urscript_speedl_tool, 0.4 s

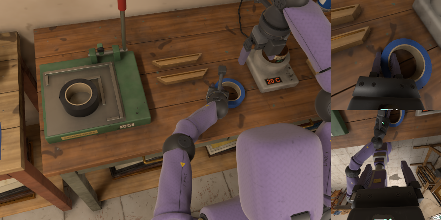R 262 526 441, 0 100 0, 97 0 26, 68. L 250 849 559, 19 58 79, 97 0 -24, 21. Camera 867, 7 88 48, 100 -7 0

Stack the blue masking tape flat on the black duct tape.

speedl(in_tool([0.001, 0.000, 0.000, 0.00, 0.00, 0.00]), a=5) # right
rq_move(0) # right
speedl(in_tool([0.053, -0.025, -0.055, 0.05, 0.01, -0.05]), a=5) # left
rq_move(255) # left
